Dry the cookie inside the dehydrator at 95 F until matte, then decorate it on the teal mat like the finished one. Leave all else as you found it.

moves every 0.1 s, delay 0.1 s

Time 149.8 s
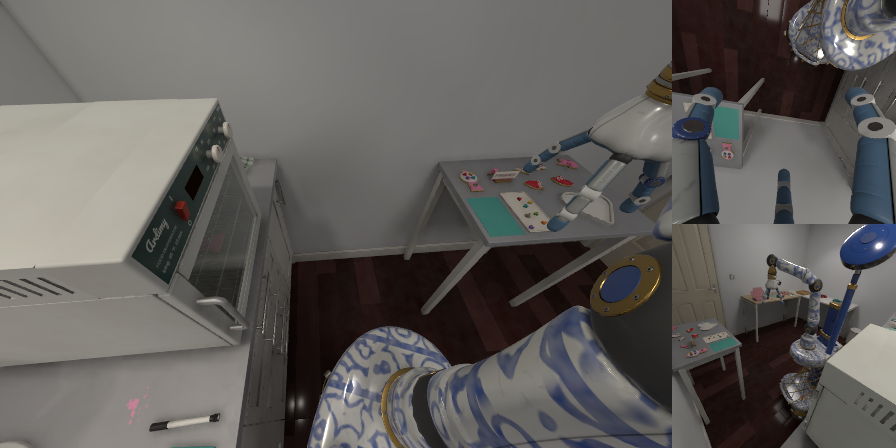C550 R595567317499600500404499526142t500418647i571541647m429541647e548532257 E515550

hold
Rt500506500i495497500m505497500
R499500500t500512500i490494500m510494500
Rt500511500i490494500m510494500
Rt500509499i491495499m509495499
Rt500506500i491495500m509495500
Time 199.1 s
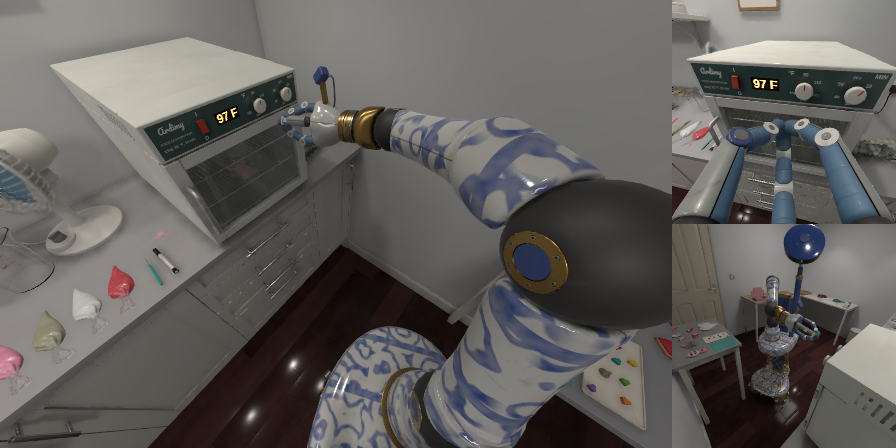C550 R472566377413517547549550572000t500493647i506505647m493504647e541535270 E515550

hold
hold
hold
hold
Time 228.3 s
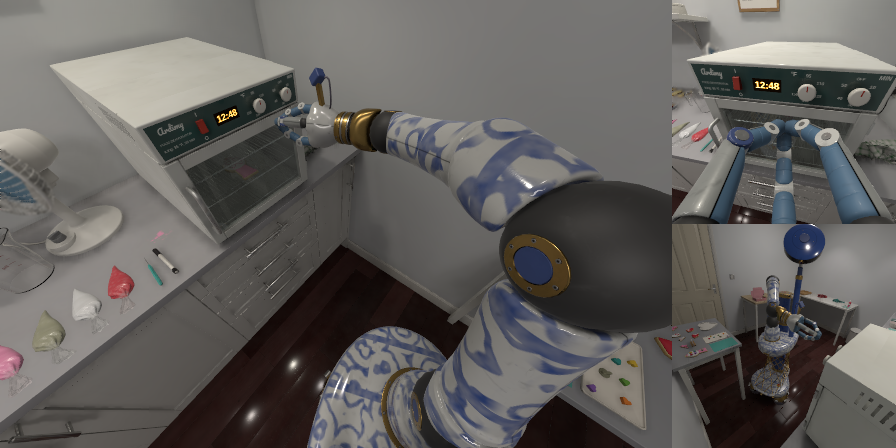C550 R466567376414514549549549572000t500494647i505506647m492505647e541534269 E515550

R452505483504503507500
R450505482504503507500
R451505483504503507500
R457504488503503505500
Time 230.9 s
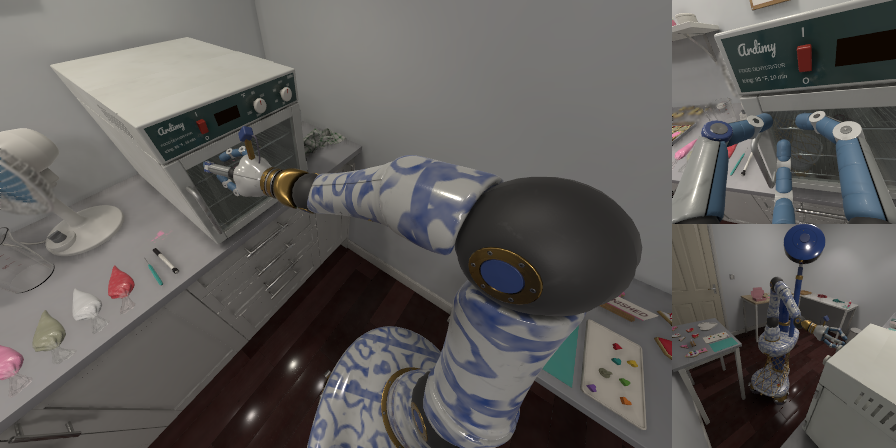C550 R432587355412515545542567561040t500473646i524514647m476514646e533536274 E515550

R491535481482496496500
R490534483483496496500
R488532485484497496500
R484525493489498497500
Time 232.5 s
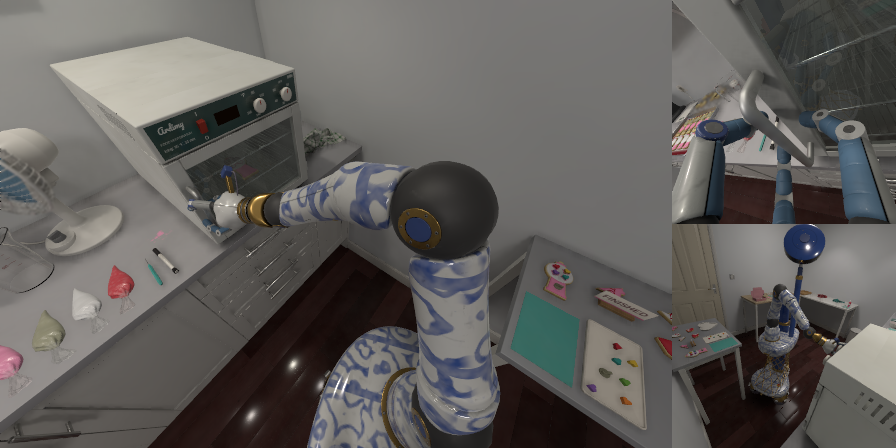C550 R416611349411534530544582538038t500473646i523513647m476514646e525544288 E515550

Rt500504500i495497500m504497500
Rt500504500i495497500m504497500
Rt500504500i495497500m504497500
Rt500504500i495497500m505498500
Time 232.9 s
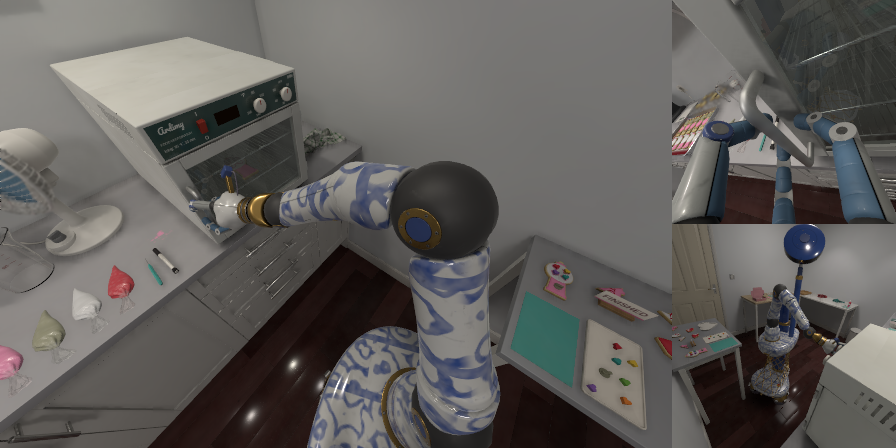C550 R416611349411534530544582538027t500478646i517510647m480511647e525544288 E515550

Rt500504500i495497500m505498500
Rt500504500i495497499m505498499
Rt500504500i495497499m506497499
Rt500504500i495497499
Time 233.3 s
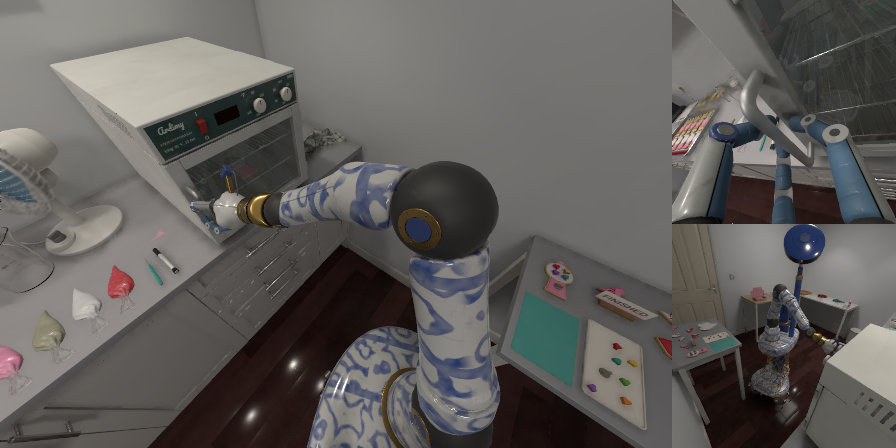C550 R416611349411534530544582538017t500483646i512507647m483509647e525544288 E515550

Rt500505500i496497500m505498500
Rt500499500i496498500m506498499
Ri496498500
Ri496498500m506498499
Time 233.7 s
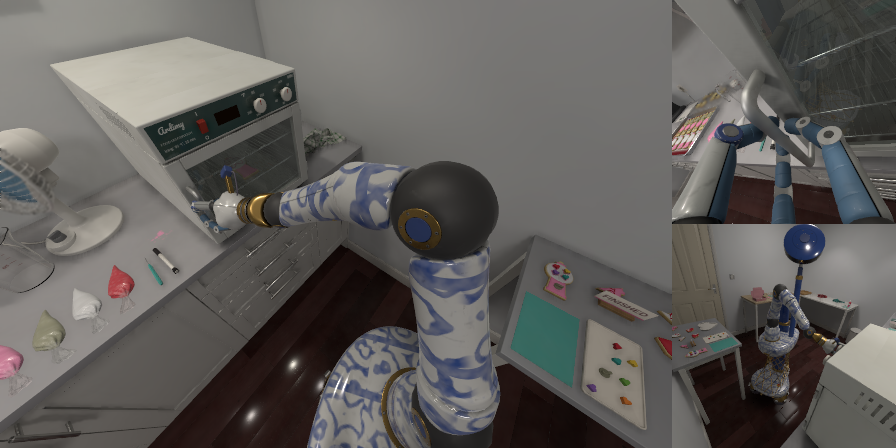C550 R416611349411534530544581538011t500484647i507504647m486507647e525544288 E515550

Rm506498499
Rm507498499
Rm507498499
Ri499499500m508498499
Rm508497498
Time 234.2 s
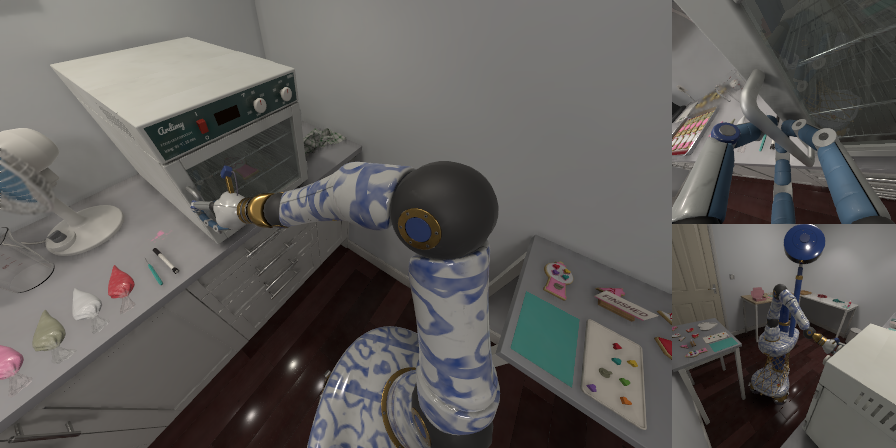C550 R416611349411534530544582538007t500483647i504503647m488505649e525544288 E515550

Rt500506498i493496496m511496494
Rt500517492i480488485m524488483
Rt500526485i470483472m535483470
Rt500525484i469483469m536484468
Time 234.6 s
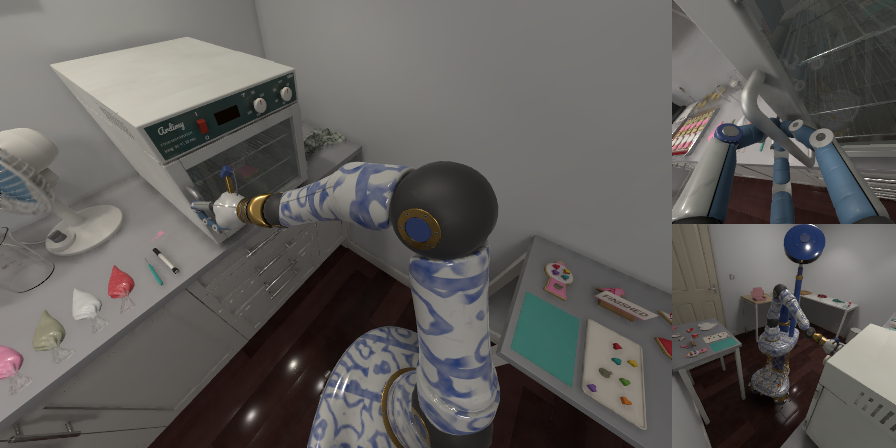C550 R415611349411534530544582538000t500489644i502499645m492499646e525544288 E515550

Ri469484469
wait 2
R506501499
R511501497500499500500
R516500495
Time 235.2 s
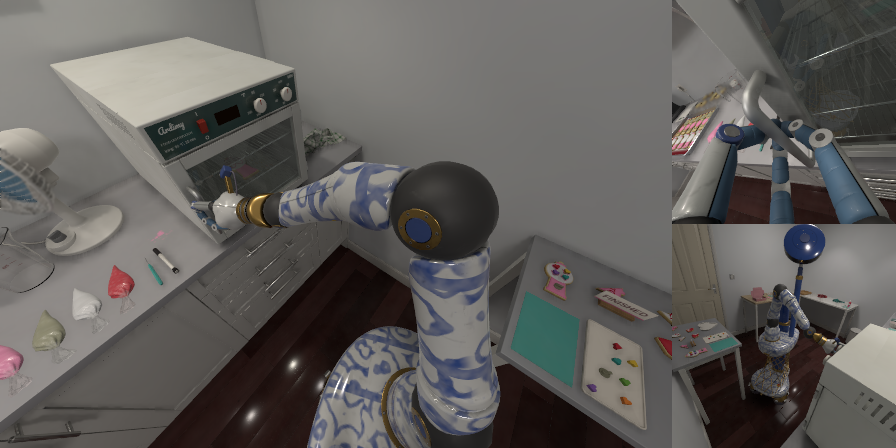C550 R416611348411534530544581538000t500489644i502499645m493498645e526543287 E515550

R522500493500498500500
R533500488499497500500
R545501484499495500500
R554501483499495500500
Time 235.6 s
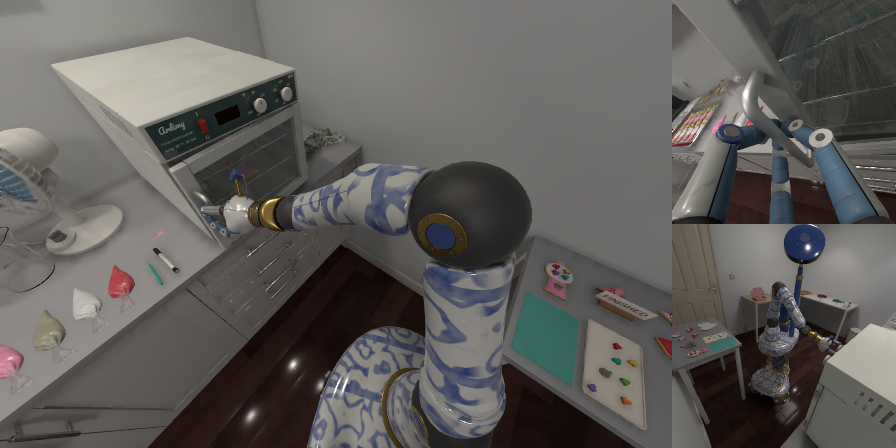C550 R426610343410534527543581540000t500489644i501499645m492498645e532539281 E515550

R558501486499495500500
R558502490499495499500
R559502493499495499500
R560502497499495499500
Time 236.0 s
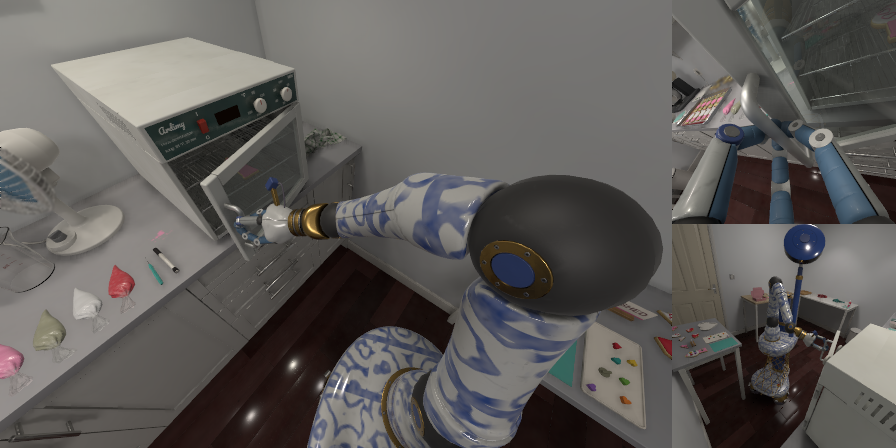C550 R449610336408534521540581543000t500489644i501499645m492497645e539534269 E515550

R560502501499496500500
R560502504498497500500
R559502507498497499500
R558501507499497499500
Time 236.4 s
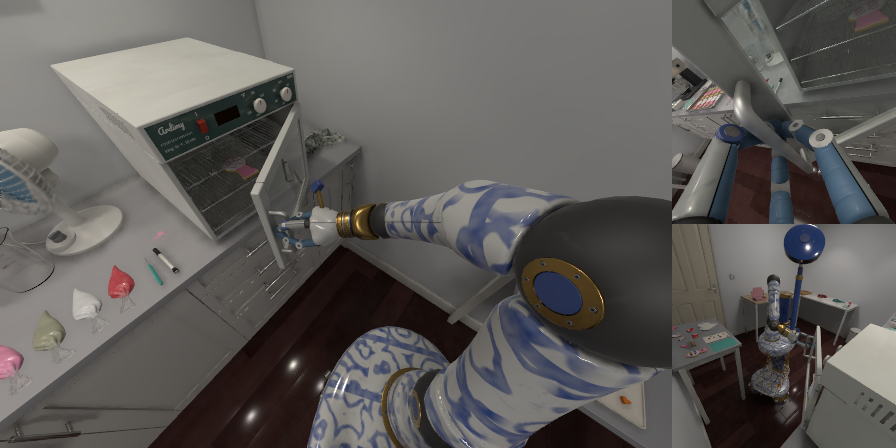C550 R474610334407534516538581545000t500490644i501500645m492497645e543533265 E515550

R557501510
R557501514499498500500
R557500516
R555500520
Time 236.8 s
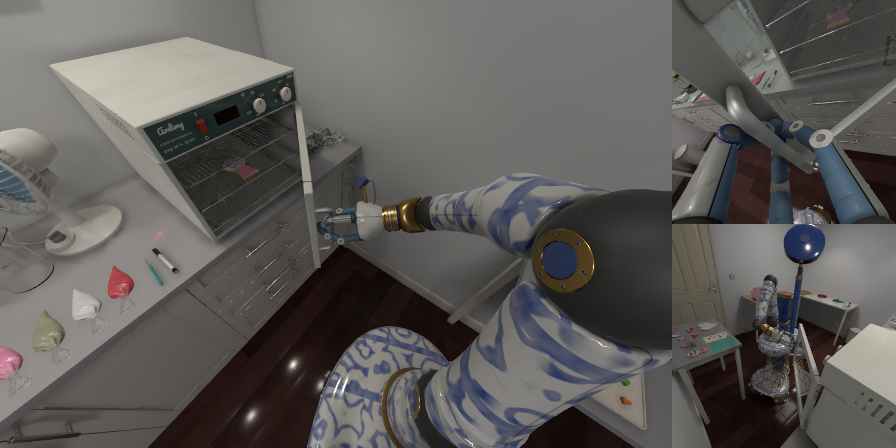C550 R498610338407534514536581545000t500490644i501501645m492497645e548535270 E515550

R554500523500499499500
R552501526
R550501529
R548500532
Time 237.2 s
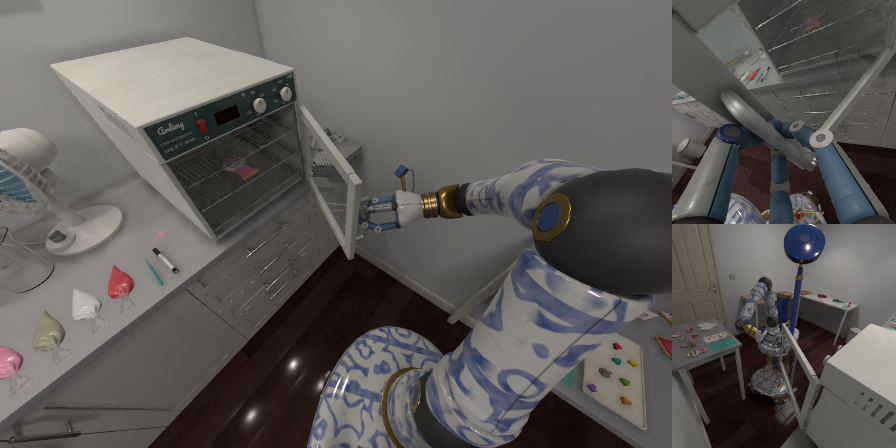C550 R520610348407535513537581546000t500490644i501501645m492497645e557539281 E515550

R546500534
R543500537
R540500540t500519487i473484473m532489473
R538500542t500513491i479487481m525492481
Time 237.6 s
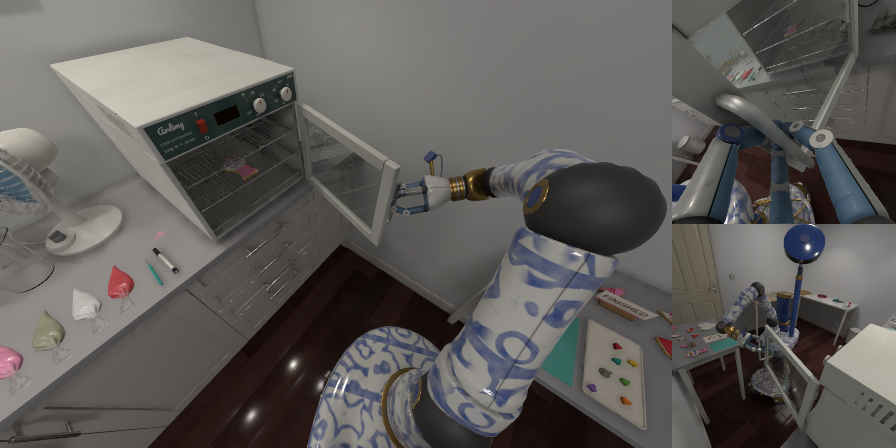C550 R539610363407535512536581546000t500490644i501501645m492497645e566549294 E515550

R534500542t500507495i487491488m518496488
R527499539t500508495i485491488m519496488
R521499534t500518488i474485475m530490475
R516499527t500495503i504502502m502506502
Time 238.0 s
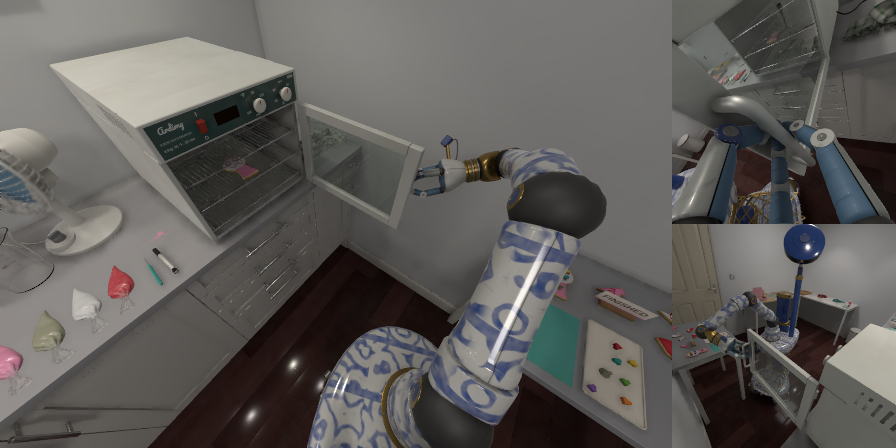C550 R553611380407535512536581546000t500489644i502501644m492497645e575563306 E515550

R512499520t500495503i512507502m494510502
R507499511t500490503i517510502m490512502
Rt500487501i518511501m485512500
R499499501500500500500t500484500i517510500m484511500
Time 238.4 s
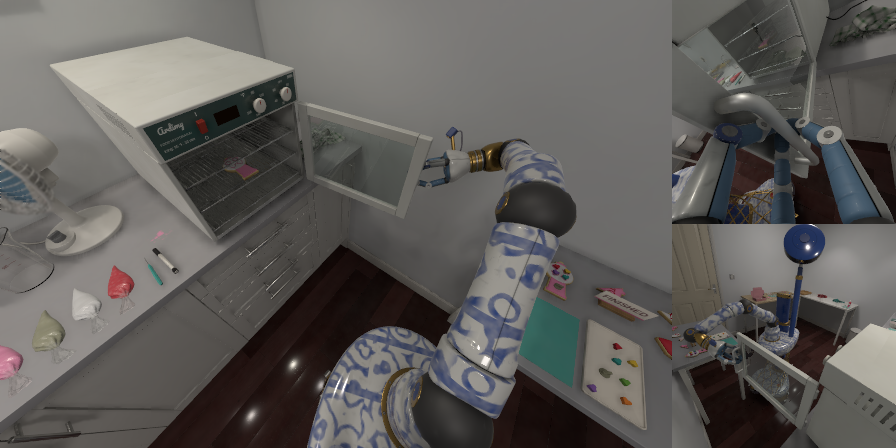C550 R558611387407534513536581546016t500482646i513507646m486506647e577569310 E515550

R499500500t500488500i512507500
hold
hold
R500499500
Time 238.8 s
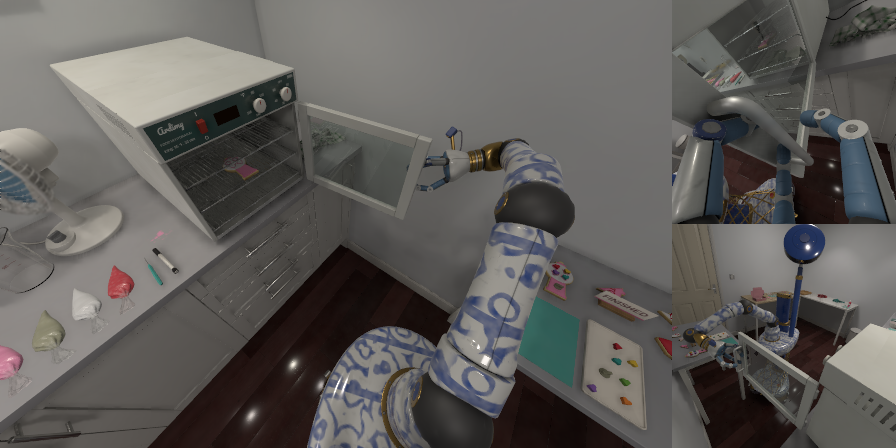C550 R557611387407534512536581546047t500468646i527515646m473515646e577569310 E515550

hold
hold
R509497499
R518493497500501500500
R526490494500504500500
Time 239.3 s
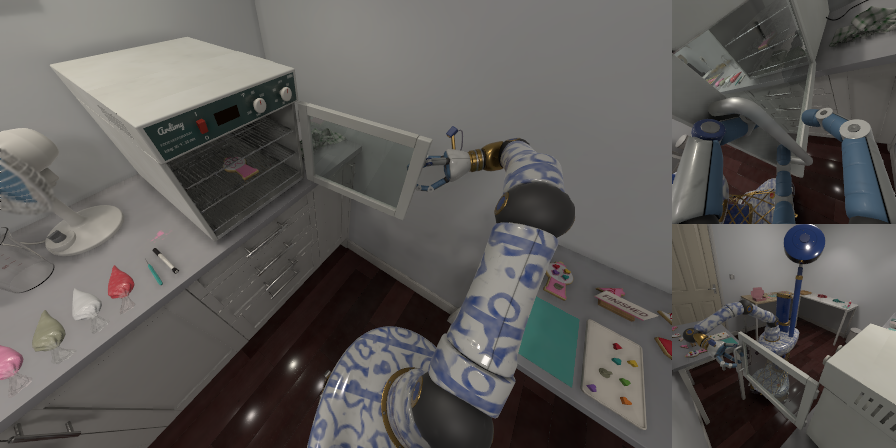C550 R560610387407535513536581546048t500468647i528516646m472516647e579570310 E515550

R528488490501507500500
R520489477503509500500
R508492464506510500500
R491496451509509499500
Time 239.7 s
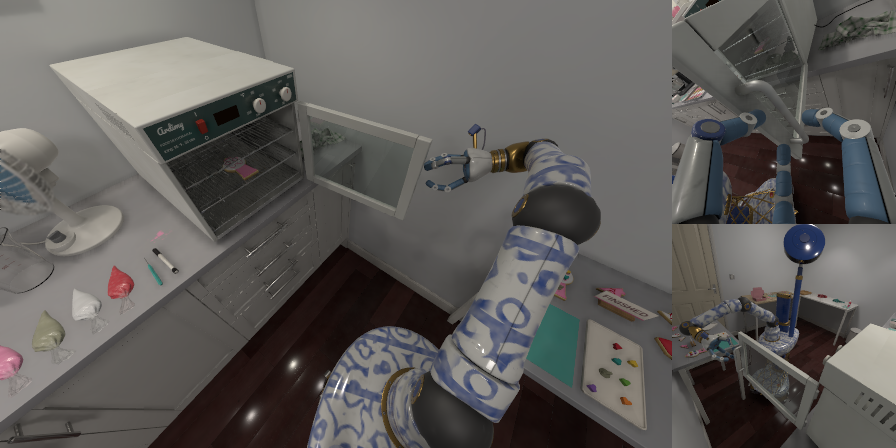C550 R569606380409534524541580544048t500468647i528516646m472516647e579559299 E515550

R477501444511507498500
R467503445511505497500
R460504452511504496500t500503500i498499500m502499500
R449507472511503496500t500504499i495497499m505497499
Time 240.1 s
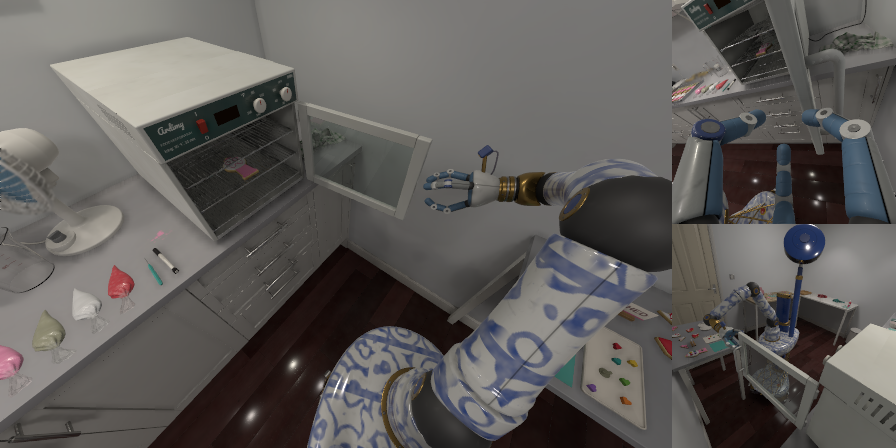C550 R559606358414531539549571551048t500468647i528516646m472516647e567541278 E515550

R441508494510502497500t500513496i484491494m516491494
R438509511509501497500t500503499i497498499m503498499
R439509519508501498500t500498501i503502501m497502501
R439509524507501498500
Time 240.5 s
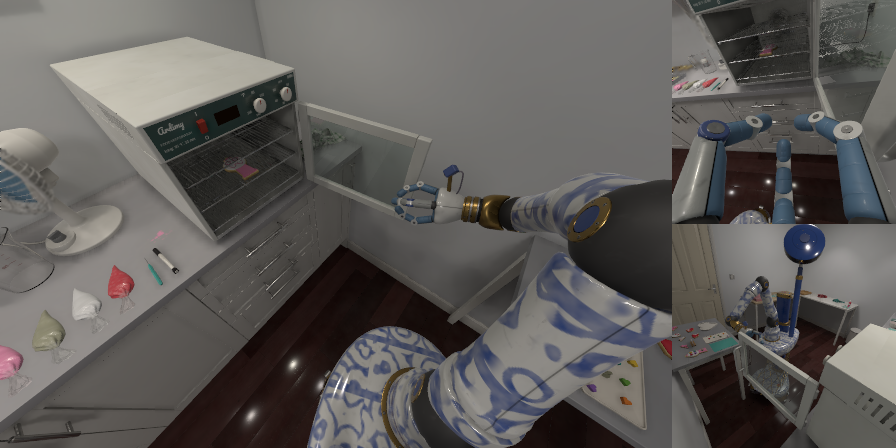C550 R534609357417529547554560558029t500476644i519511644m481510644e557537274 E515550

R440509525507502498500
R440508526507502498500i502501501
R441507527506501498500
R442507530505501498500
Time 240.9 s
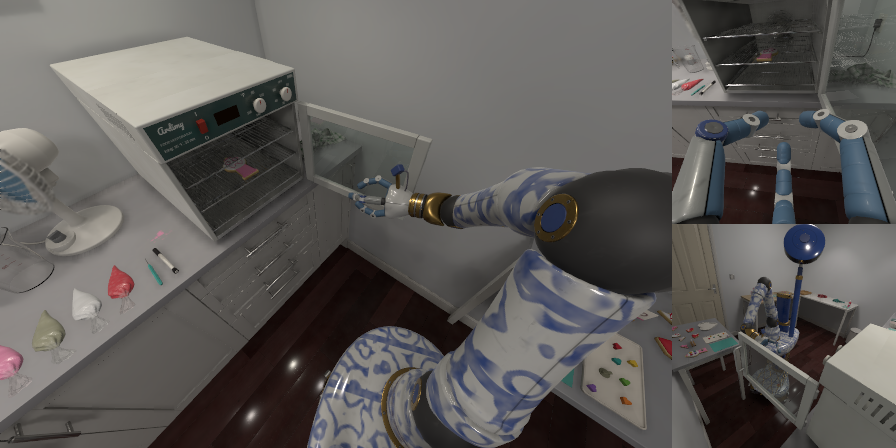C550 R509613368418527551557553563041t500471646i525514646m475514646e553538280 E515550

R443506533504502499500
R444505536503501500500e485514531
R445504539502501500500
R447504540
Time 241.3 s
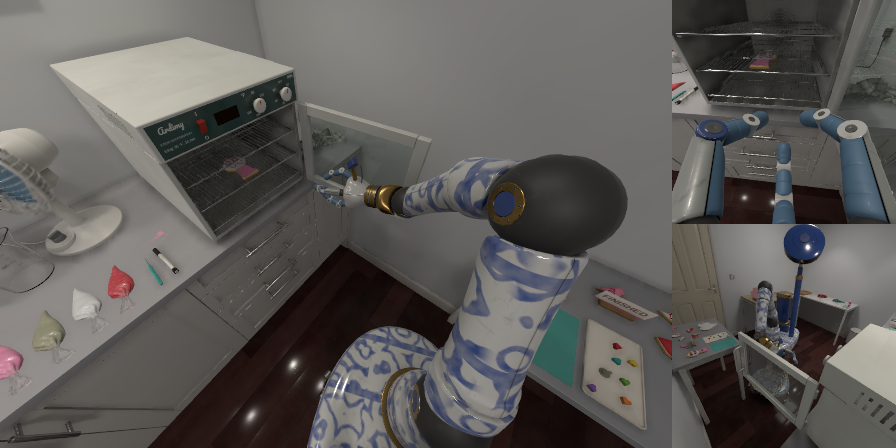C550 R486617382419527553558549565042t500471646i525515647m475514646e547544293 E515550

R448503541
R450503540
R452503537
R460502531
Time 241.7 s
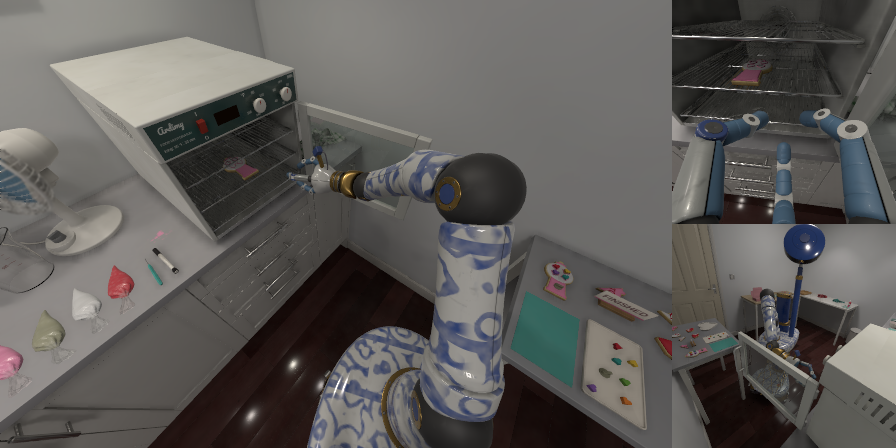C550 R464619399419527553559548565042t500471646i525515647m475514646e540555307 E515550

R469501525
R476499520
R480499516
R484499514
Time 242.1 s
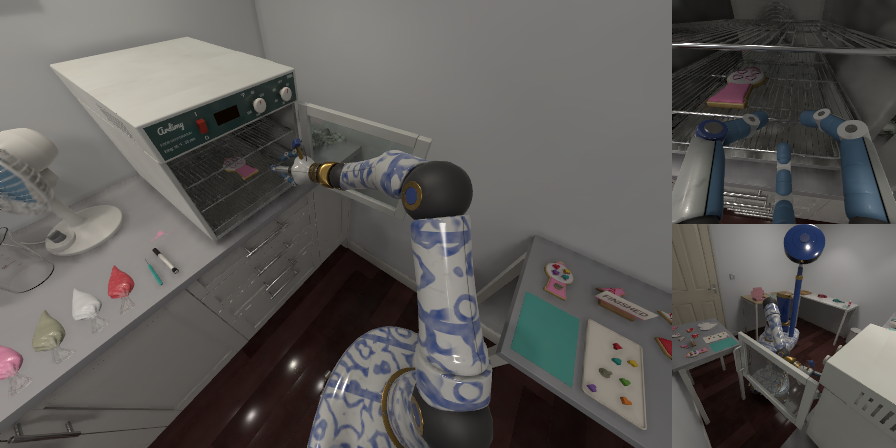C550 R452619409420527553559548565042t500471646i525515647m475514646e534562313 E515550

R487499511
R492499507
hold
hold
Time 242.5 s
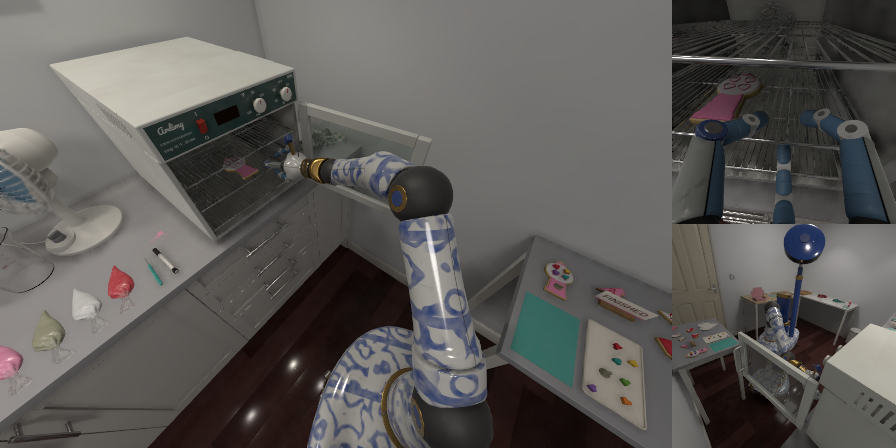C550 R447619413420526554559548565042t500471646i525515647m475514646e532565315 E515550

hold
hold
R501501499t500504500i496498500m503498500
R502502498t500505499i493496498m506497498
Rt500501500i499499500m501500500
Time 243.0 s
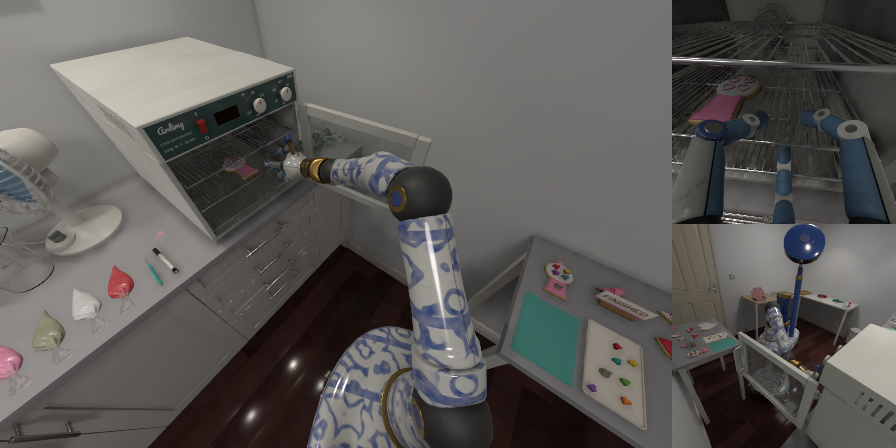C550 R448620412420526554559548565039t500473646i524514647m476514646e532565315 E515550

R501500499t500504501i496498501m503499501
Rt500503501i497499501
Rt500504500i496498500m503498500
Rt500506500i495497500m504497500
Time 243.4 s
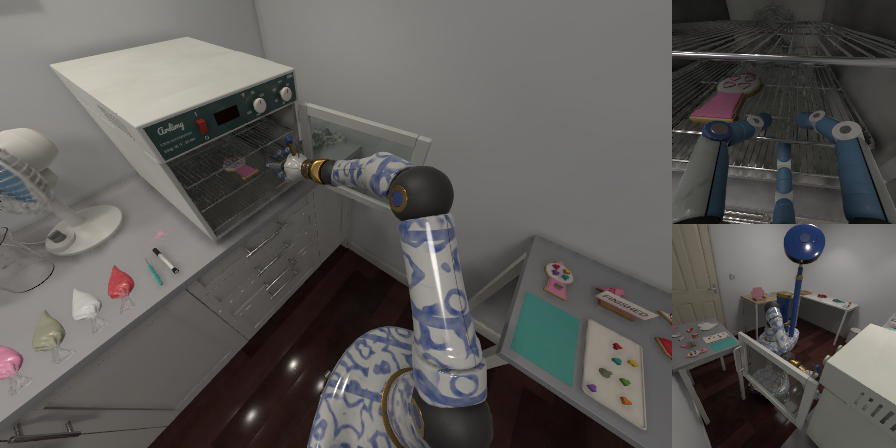C550 R448620412420526554559548565030t500477647i520511647m479512647e532564315 E515550

Ri495497500m504497500
Rt500505500m504498500
Rt500505500i495497500m504498500
Rt500505500i495497500m504498500
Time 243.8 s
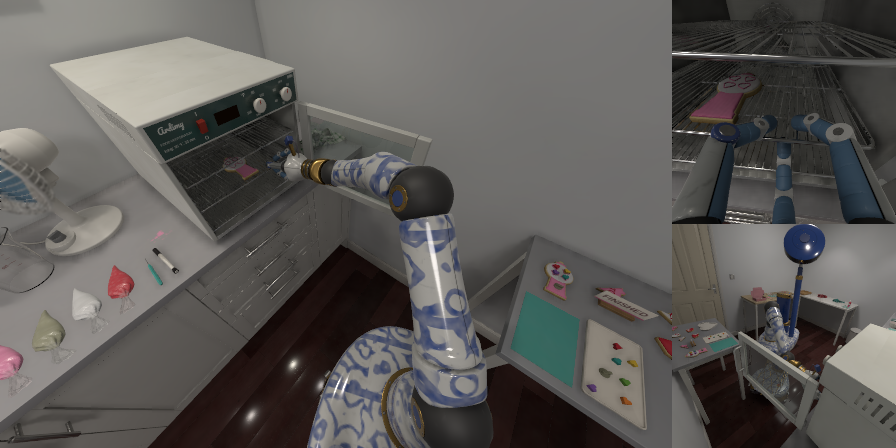C550 R448620412420526554559548565019t500483647i515509647m484510647e532564315 E515550

Rt500505500i495497500m504498500
Rt500506500i495497500m504497500
Rt500506500i494497500m504497500
Rt500506499i494497499m504497500
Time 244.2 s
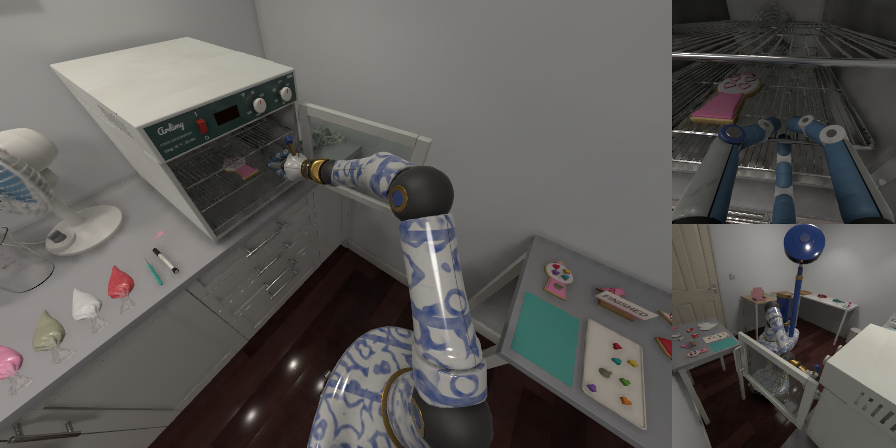C550 R448620412420526554559548565009t500488647i510505648m488507647e532564315 E515550

Rt500506498m502499499
Rt500512493i485492490m514492491
Rt500521486i474486479m525485480
Rt500526481i469484471m532482473
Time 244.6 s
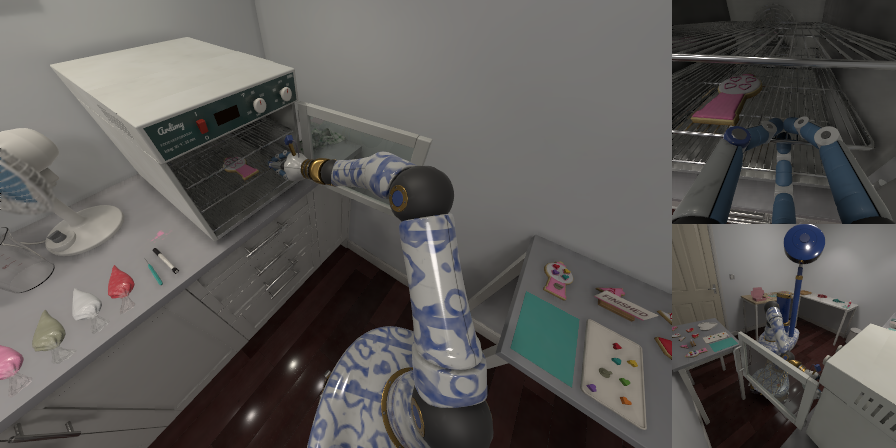C550 R448620412420526554559548565003t500492647i507502646m489506647e532564315 E515550

Rt500525483i470485473m531482474
hold
R502502500
R506502497
R510502493
